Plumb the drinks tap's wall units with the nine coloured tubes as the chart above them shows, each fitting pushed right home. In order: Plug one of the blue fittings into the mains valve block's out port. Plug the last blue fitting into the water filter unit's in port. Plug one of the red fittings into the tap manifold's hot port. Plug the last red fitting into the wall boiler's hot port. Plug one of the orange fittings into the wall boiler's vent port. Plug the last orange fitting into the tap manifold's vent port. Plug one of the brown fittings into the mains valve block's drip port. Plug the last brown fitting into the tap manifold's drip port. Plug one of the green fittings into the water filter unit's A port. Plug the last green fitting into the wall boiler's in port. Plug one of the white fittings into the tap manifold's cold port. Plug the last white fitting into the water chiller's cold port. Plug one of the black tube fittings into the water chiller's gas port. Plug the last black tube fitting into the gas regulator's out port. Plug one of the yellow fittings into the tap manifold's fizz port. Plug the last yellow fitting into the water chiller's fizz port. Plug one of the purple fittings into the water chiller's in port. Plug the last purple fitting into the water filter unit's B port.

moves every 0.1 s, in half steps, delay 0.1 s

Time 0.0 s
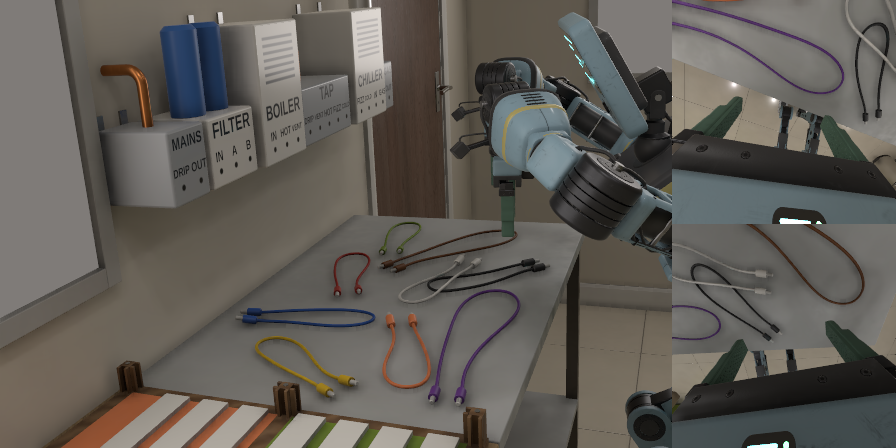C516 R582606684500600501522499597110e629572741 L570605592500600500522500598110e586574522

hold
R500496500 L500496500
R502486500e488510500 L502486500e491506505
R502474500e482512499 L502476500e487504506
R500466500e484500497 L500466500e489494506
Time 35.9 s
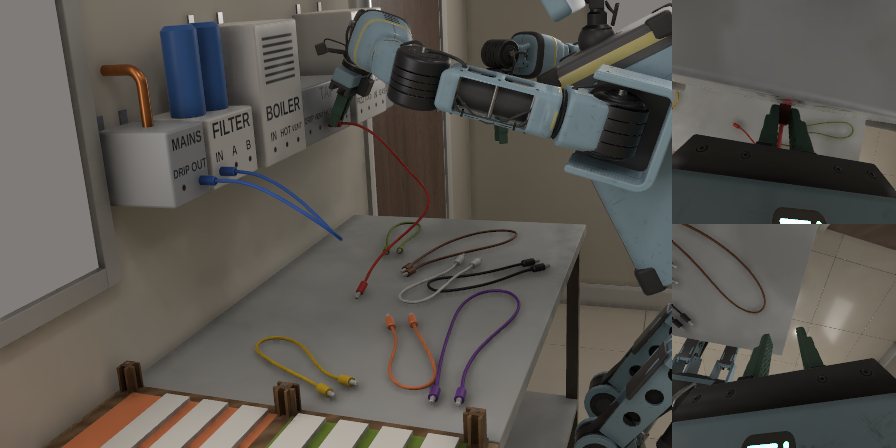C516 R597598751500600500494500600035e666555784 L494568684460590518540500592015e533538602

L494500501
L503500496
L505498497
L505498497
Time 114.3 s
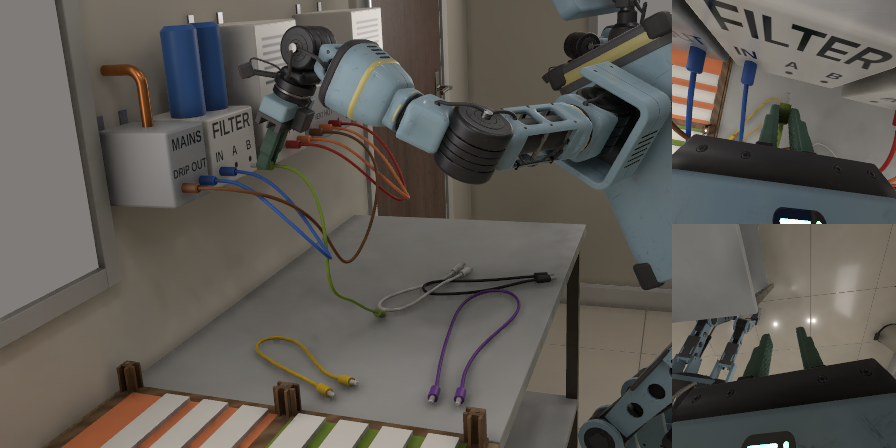C516 R651599763500600500527500596035e727556772 L465569587458589517538500593015e548557546

hold
hold
hold
L486498502498500498500
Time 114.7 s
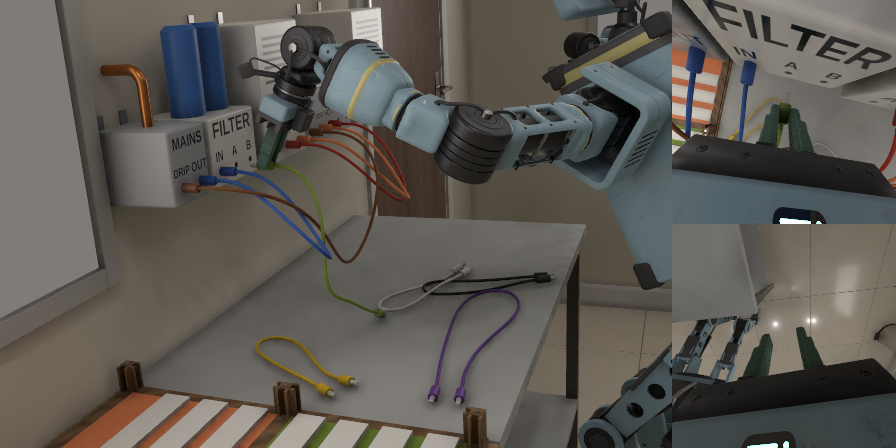C516 R651599763500600500527500596035e727556772 L465569587458589517538500593015e548557546

L473496501498502498500
L473498503
L479498506
L483498507
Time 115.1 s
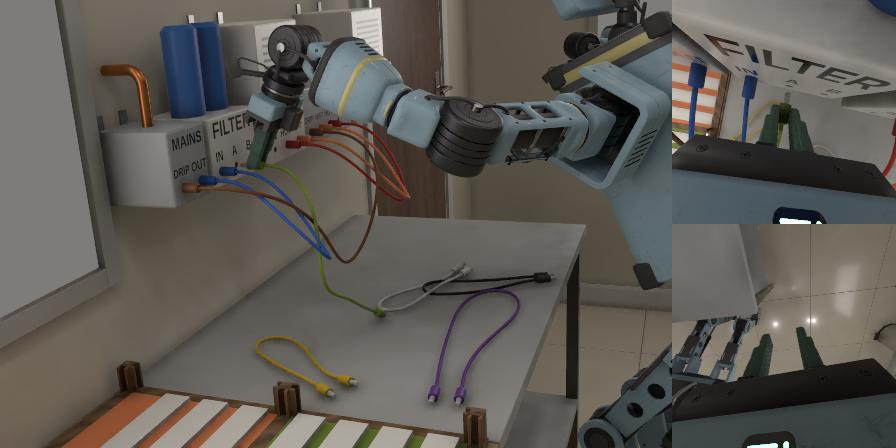C516 R651599763500600500527500596035e727556772 L460569588459590517539500592015e545555550

L485498505
hold
L497500504
hold
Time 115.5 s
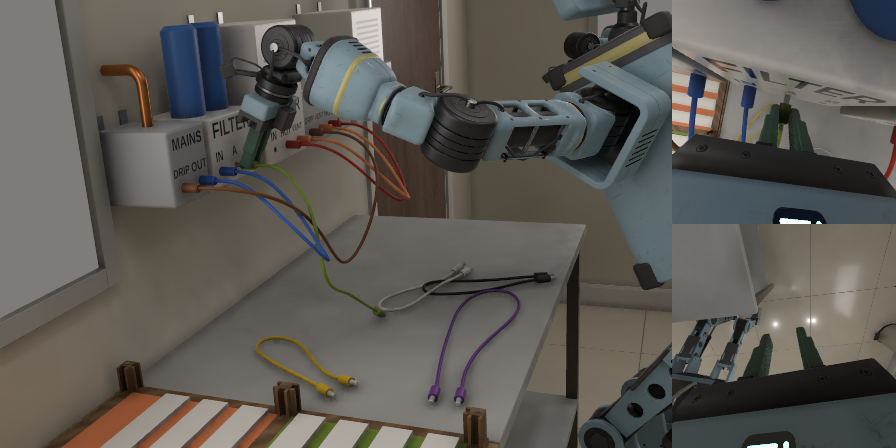C516 R651599763500600500527500596035e727556772 L458568589459590517539500592015e543554552

hold
L493500505
L484500507
L480500509
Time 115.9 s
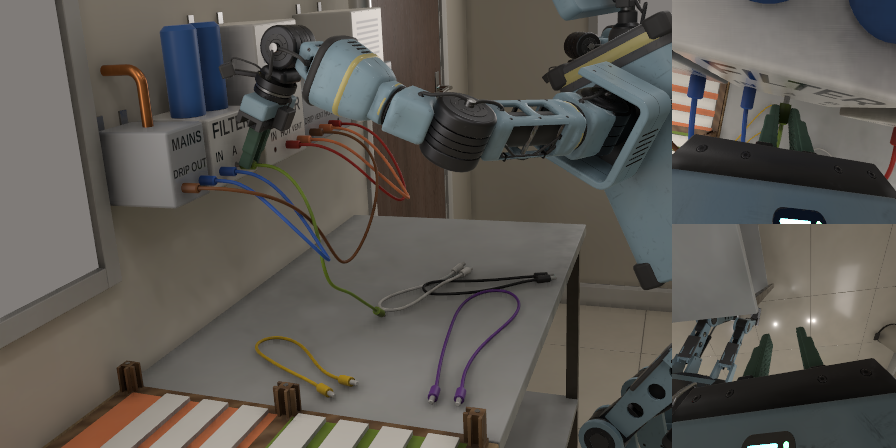C516 R651598763500600500527500596035e727556772 L457568589459590517539500592015e542553554

L480500511
L480500511
L478500510
hold
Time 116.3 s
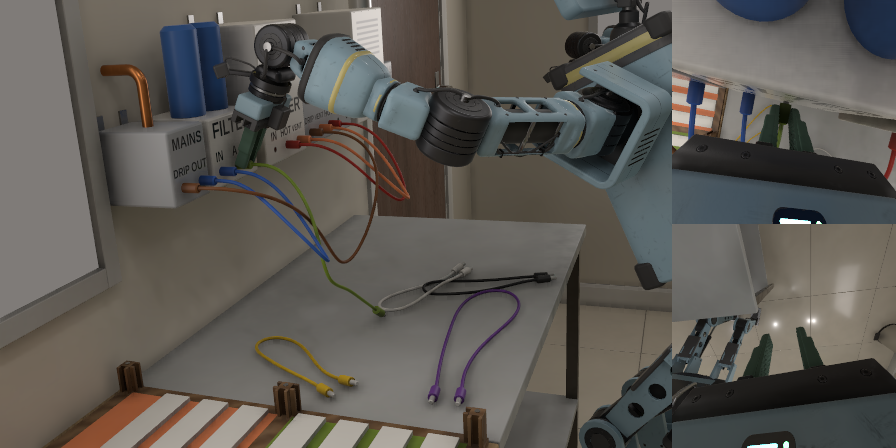C516 R652598763500600500527500596035e727556772 L455568590460590517539500592015e541552556

L484500507
hold
hold
L495500503
L504500499
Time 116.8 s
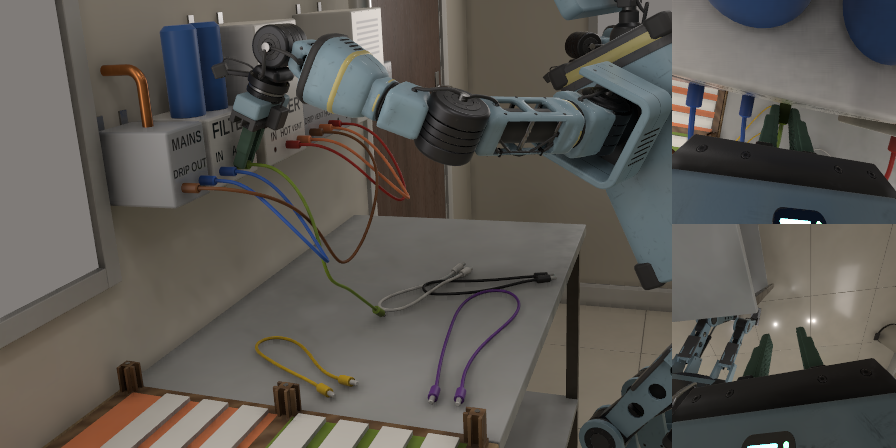C516 R652598763500600500527500596035e727556772 L455568590460590516539500592015e541552556

L506500499
hold
hold
hold
